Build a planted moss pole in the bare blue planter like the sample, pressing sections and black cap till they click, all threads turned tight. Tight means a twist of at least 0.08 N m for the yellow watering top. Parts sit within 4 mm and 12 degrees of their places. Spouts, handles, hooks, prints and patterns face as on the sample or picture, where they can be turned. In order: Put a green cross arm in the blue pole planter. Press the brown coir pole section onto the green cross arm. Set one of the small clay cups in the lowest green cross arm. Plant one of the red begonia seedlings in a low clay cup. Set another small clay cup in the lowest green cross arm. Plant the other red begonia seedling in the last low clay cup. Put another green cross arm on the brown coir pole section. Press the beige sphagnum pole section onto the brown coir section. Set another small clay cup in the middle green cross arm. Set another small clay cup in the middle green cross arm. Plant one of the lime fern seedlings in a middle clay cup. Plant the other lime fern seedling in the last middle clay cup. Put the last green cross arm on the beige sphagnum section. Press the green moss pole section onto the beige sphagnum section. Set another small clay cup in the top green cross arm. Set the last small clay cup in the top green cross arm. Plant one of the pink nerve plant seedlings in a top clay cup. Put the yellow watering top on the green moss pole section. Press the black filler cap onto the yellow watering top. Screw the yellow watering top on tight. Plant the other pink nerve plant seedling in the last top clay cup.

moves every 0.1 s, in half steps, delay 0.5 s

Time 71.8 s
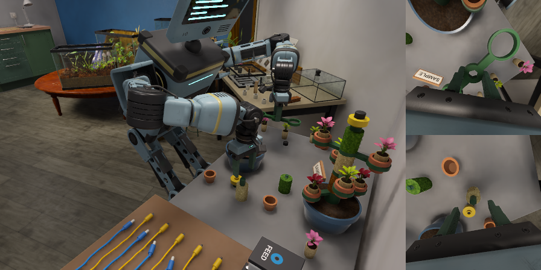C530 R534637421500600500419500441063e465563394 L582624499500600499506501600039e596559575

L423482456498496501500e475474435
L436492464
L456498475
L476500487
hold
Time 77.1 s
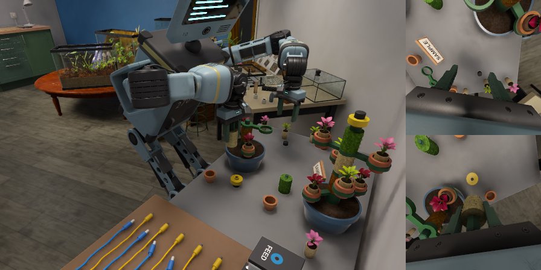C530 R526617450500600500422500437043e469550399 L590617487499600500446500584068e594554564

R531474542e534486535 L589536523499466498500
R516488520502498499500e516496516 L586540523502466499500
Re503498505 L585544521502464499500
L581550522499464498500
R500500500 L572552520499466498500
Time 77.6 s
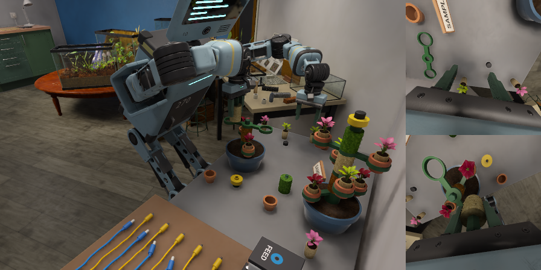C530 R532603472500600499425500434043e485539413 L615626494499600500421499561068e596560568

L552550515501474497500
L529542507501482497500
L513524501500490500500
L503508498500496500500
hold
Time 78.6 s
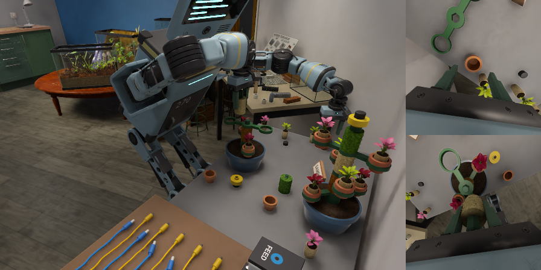C530 R536600478500600500426500433043e489537417 L646646503499600500401499516068e596575559

R514522495 L500540500
R502520499500500500500 L500530500499500498479
R498520501e502504499 L500518500
R500518500e500500500
R500508500
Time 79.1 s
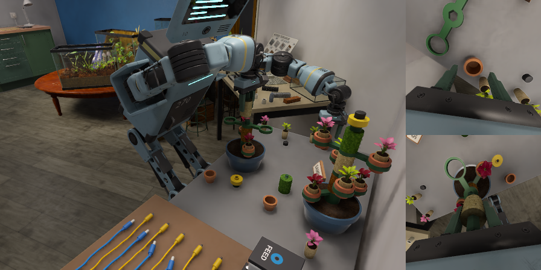C530 R543602475499600501425500434043e492541418 L647653503499600500401499516068e596579558

L500500500500500500497
R500500500
hold
hold
R500508500
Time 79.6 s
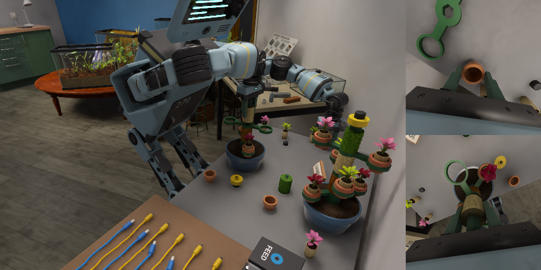C530 R544608474499600501425500434043e494543418 L646660503500600500401500516048e596583557

R500518500
R500522500
R500520500
R500522500
R500528500
R502530499
R502534499
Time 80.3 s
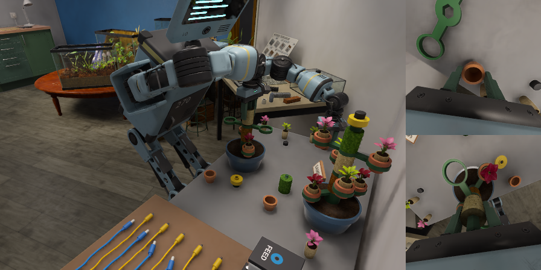C530 R544611474499600501425500434043e494544418 L646660503500600500401500516048e596583557

hold
hold
R502526499
R500518500
R500516500
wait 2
R502506499
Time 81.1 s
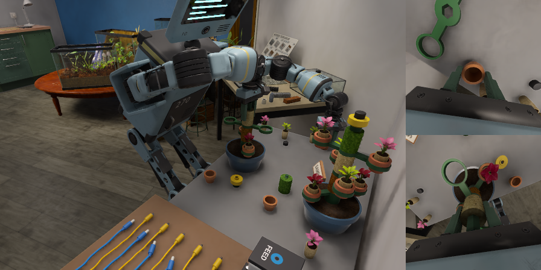C530 R544611474499600501425500434043e494545417 L646660503500600500401500516048e596583557

R502498499
hold
R500496500
hold
hold
R500496500501500502515
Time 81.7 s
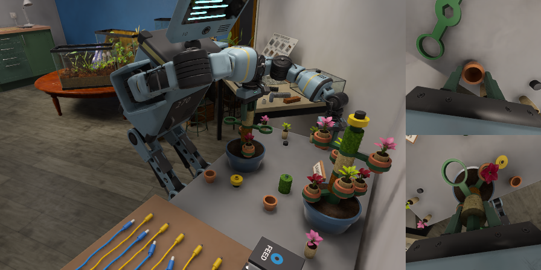C530 R544611474499600501425500434043e494545417 L646660503500600500401500516048e596583557

hold
R500500500
hold
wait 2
R500472500e492482503 L489472495500498500500
R501446494e487470506 L476446490500492500500
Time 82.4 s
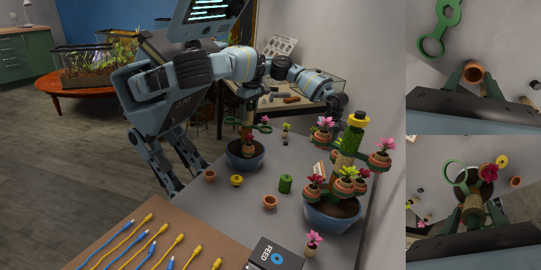C530 R544611474499600502425500434058e494545417 L646660503500600500401500516048e596583557

R505434475499500498500e478472496 L459434482500480500500
R508444451e473484485 L442442477501468502500
R515472424500502500500e469502473 L435444469501462502500
R518504407500504500500e473518468 L432446469500462500500
R519526401500504500500e472528463 L431446467500462500500
R520534406499504498500 L430448468500460500500
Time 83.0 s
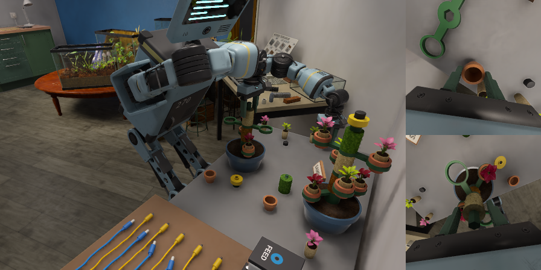C530 R545605474498600502425500434058e493542418 L644654502500600500401500513048e597579559

R518546410497504499500 L430450468500460500500e492456488
R517552413497504499511 L430450468498460501500
R517558415 L430450468499460503500
R516562421500504500500e492536481 L428450467501462502500
R515568424e494536485 L428450467500462500500
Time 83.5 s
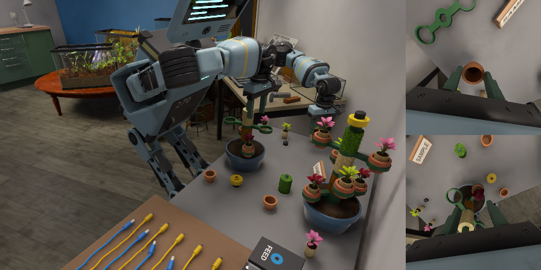C530 R549600454499600502424500435058e485544410 L627639494500600500402500481048e596566563

R516572428499504498500e496536488 L428452467500462500500
R512578433499504498500 L428454467500460500500
R512578436499504498500 L427454465500460500500
R510580444 L427454465500462500500
R510580454499504498500 L426456466500462500500
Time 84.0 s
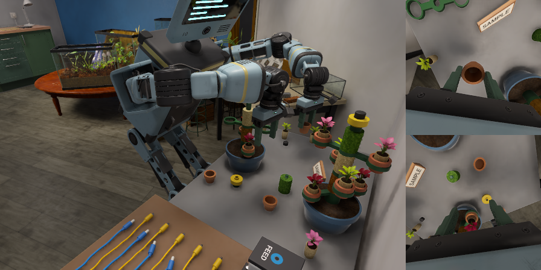C530 R553615430499600501422500438069e482554404 L608625485500600500415500447048e594555560

R506568469e508534502 L426458466500460500500e468460464
R503550483e508520502 L426460466500460500500e464458462
R503526493 L423464466500462500500
L425472465498462501500
L438494470498468501500
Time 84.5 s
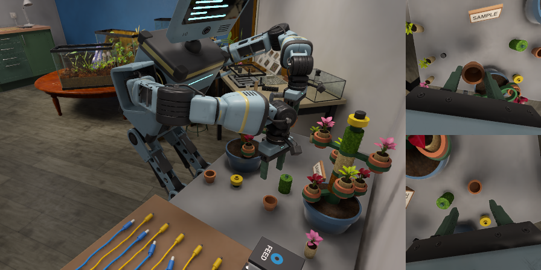C530 R557636413500600501420500440069e482566401 L588612476501600500440500420048e588545552

L458512481500476500500
L480514492501486502500
L493506497
hold
hold
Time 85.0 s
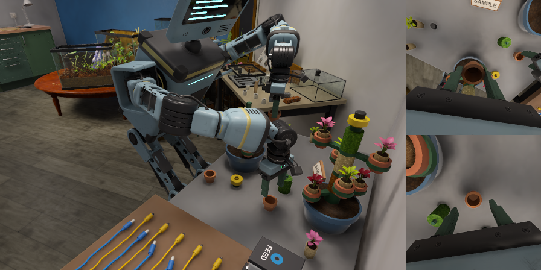C530 R558647408500600500419500441069e484572401 L569603468501600500469500405048e579536542

R499522503 L500518500
R499542506501502502500 L502536499499500503500
R498554504 L502542499
R501550502 L502538499
R498542501 L498532501
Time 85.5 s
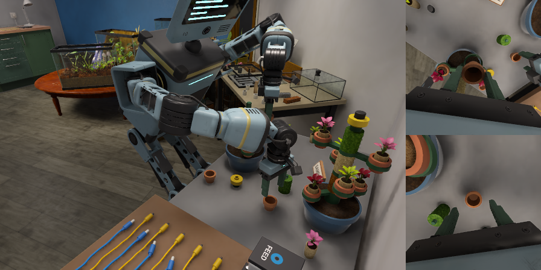C530 R558647408500600500419500442069e484572401 L561604464500600500484500401048e577535538

R498532501500500500477 L498526501
R500516500 L500514500
L500506500500500500515
hold
R500500500
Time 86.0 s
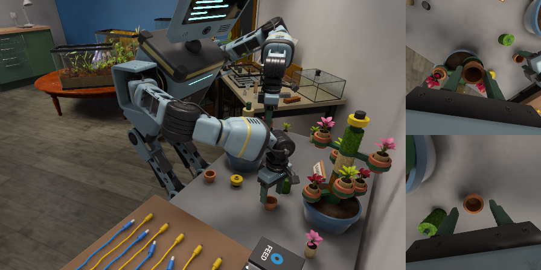C530 R557657409499600501418500442069e485578402 L561612464499600500484500401048e578539537

hold
hold
hold
R491476504e491478494 L508476504
R478450510 L521456512501498497500
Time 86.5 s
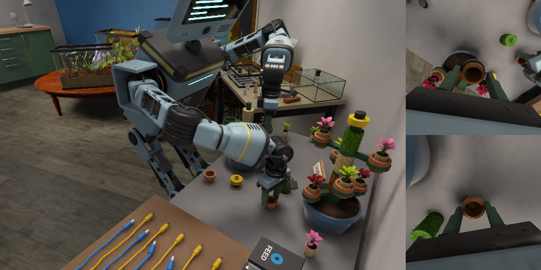C530 R557661409499600501418500442048e486580402 L561616464499600500484500401063e579541536

R456438521 L544462525499488488500
R436440534 L564482536498480480500e514488541
R430438543 L572492540499476477500e521500544
R432438549500500500500 L573500542499474477500e522508538
R435440557 L574506544500474476500e518510534
R440440561e461460493 L573510542502474474500e519516528
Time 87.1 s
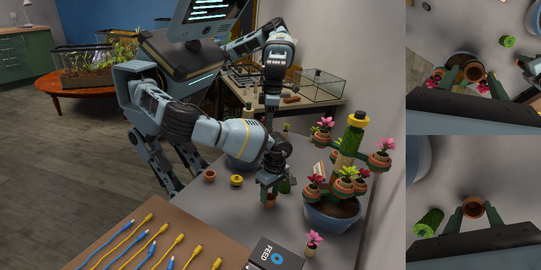C530 R555656410500600501418500442048e483576401 L563611465499600500485500401063e579538538

R445440565e473460499 L571514543505474475500e515512521
R451438570e482460503 L571516543505474475500e511512516
R457440576e493462507 L571520543506474474500e511514512
R464440578 L570522544507474475500e513522508
R472440583 L566526542508474477500e514528503
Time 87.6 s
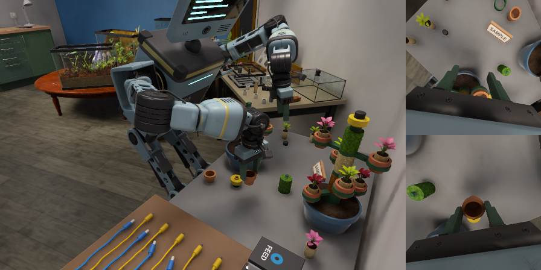C530 R538640422500600500418500442048e468565395 L582609476520598501507499400063e584538549

R477442586 L566530542510474476500e512526499
R486444590 L563534542510476476500e506520491
R495446591 L559538540511476478500
R503452593 L556542539512474479500
R510456592e559456554 L552546537512474479500
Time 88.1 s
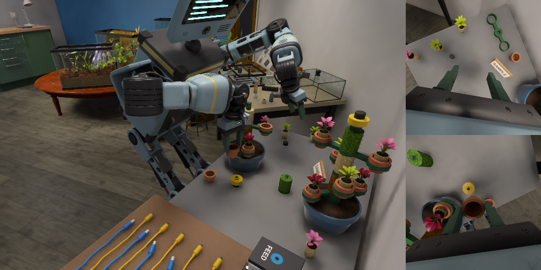C530 R525623441500600500418500442048e464554396 L601614487540591513531500405063e588542554

R519466594e564460561 L548552535514474478500
R524476588e562472562 L542556532515476480500e507566468
R522498567e553490549 L531562524516476481500e505578465
R518514544e537500533 L525566522517476483500e494574456
R511514519 L514556513516478484500
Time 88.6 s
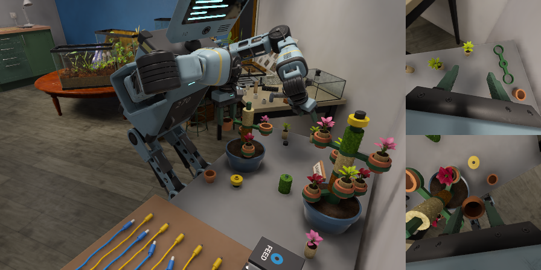C530 R522608465500600500418500442048e475543405 L618624499552578533553500415063e590549551

L505546507511484488500
L499526503505492494500
hold
hold
R499518498 L513516515500500500500
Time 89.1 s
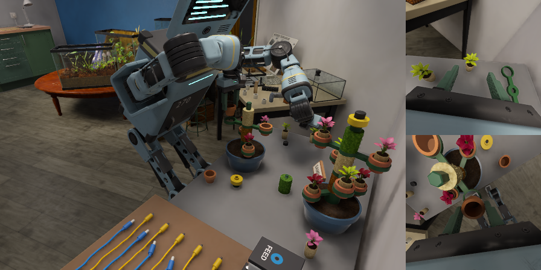C530 R527604484499600500418499442048e490536419 L628638506554564554570500429063e590566541

R499534496 L525532529500498500500e510524522
R499542496 L531540537e515538529
R499538498 L531538537e513532530
R498532501 L526532533e511528526
R500524500 L518522522e508524522
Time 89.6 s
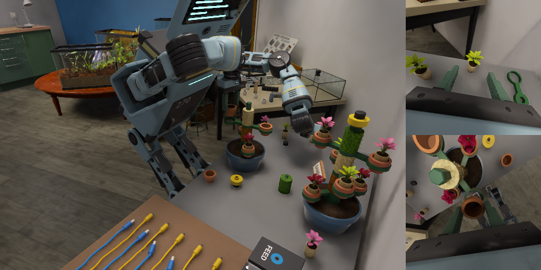C530 R528605485499600500418500442048e491537420 L629646508553556564577500437063e588573536

R500514500 L510512510e505516514
R500506500
hold
hold
hold
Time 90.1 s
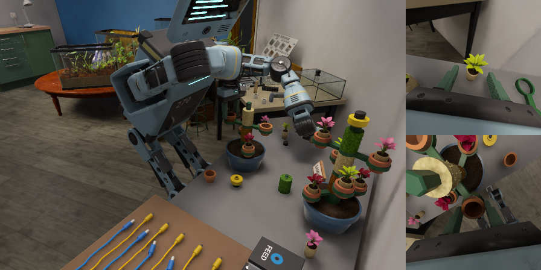C530 R528615485499600500418500442048e493541419 L636655517552556565578500437063e591581543

R500500500500500500515 L500500500500500500468
hold
hold
hold
hold
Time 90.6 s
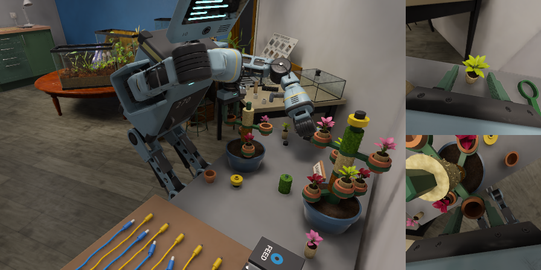C530 R528617485500600500418500442048e494542419 L638657518552556565578500437063e592583544

hold
L500500500500500500497
L500500500500500500496
hold
hold
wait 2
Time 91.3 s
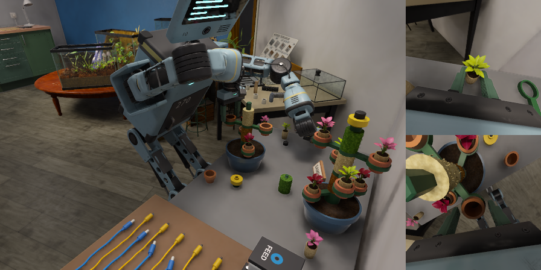C530 R528617485500600500418500442063e494542419 L638657518552556565578500437031e592583544

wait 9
R496474491 L500470500500502500500
R490452478 L500440500500506500500
R478450450e442482462 L502428496500518500500
R464464423e420492444 L502432496500532500500
R458472407e406502438 L504432495500538500500
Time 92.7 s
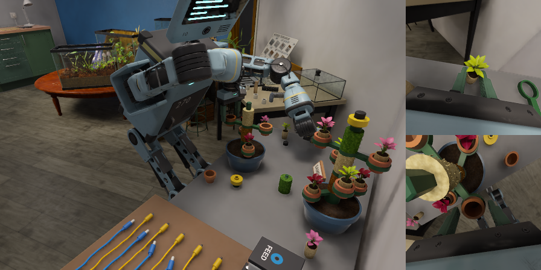C530 R528617485500600500418500442063e494542419 L638657518552556565578500437027e592583544

R457478406e405518439 L504432492500538500500
R457480406e407540440 L503432493500536500500
R457484406e405544447 L503434493501536502500
R456486404 L500434493501538502500e502466567
R456486404497500499500 L499432491500538500500e501474572
